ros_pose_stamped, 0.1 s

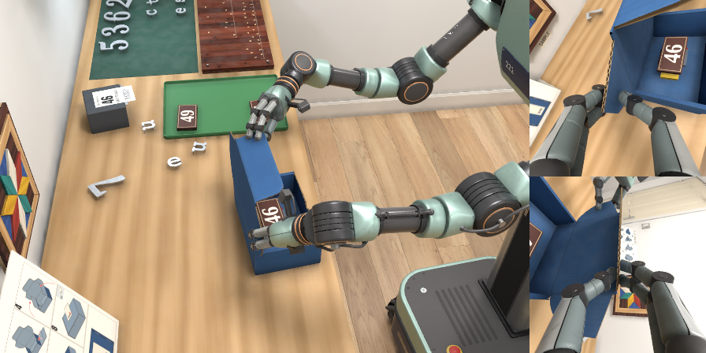R 720 -92 1056, 62 76 -18, 19 7 98, 0, tips 0 -7 145, 12 8 146, -12 6 146. L 761 149 984, 44 -55 -71, -90 -27 -34, 0, tips 0 9 144, 12 -6 146, -12 -6 146. Base. Camera 934 955 1957, -16 -70 -69, -98 22 0
right_pose: {position: {x: 0.7199, y: -0.0917, z: 1.0561}, orientation: {x: 0.294, y: 0.709, z: 0.615, w: 0.183}}
right_gripper: {position: 0.0000}
right_thumb: {thumb_x: 0.0000, thumb_y: -0.0074, thumb_z: 0.1447}
right_index: {index_x: 0.0115, index_y: 0.0080, index_z: 0.1458}
right_middle: {middle_x: -0.0115, middle_y: 0.0058, middle_z: 0.1459}
left_pose: {position: {x: 0.7615, y: 0.1492, z: 0.9837}, orientation: {x: 0.704, y: -0.599, z: 0.373, w: 0.074}}
left_gripper: {position: 0.0000}
left_thumb: {thumb_x: 0.0000, thumb_y: 0.0089, thumb_z: 0.1444}
left_index: {index_x: 0.0115, index_y: -0.0060, index_z: 0.1458}
left_middle: {middle_x: -0.0115, middle_y: -0.0060, middle_z: 0.1459}
base: {forward: 0.0000, left: 0.0000, turn_left: 0.000}

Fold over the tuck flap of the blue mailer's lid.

right_pose: {position: {x: 0.7208, y: -0.0923, z: 1.0420}, orientation: {x: 0.236, y: 0.710, z: 0.615, w: 0.249}}
right_thumb: {thumb_x: 0.0000, thumb_y: 0.0115, thumb_z: 0.1343}
right_index: {index_x: 0.0115, index_y: -0.0118, index_z: 0.1369}
right_middle: {middle_x: -0.0115, middle_y: -0.0075, middle_z: 0.1395}
left_pose: {position: {x: 0.7616, y: 0.1498, z: 0.9838}, orientation: {x: 0.705, y: -0.599, z: 0.373, w: 0.073}}
left_thumb: {thumb_x: 0.0000, thumb_y: -0.0101, thumb_z: 0.1336}
left_index: {index_x: 0.0115, index_y: 0.0082, index_z: 0.1379}
left_middle: {middle_x: -0.0115, middle_y: 0.0096, middle_z: 0.1381}
base: {forward: 0.0000, left: -0.0001, turn_left: 0.000}
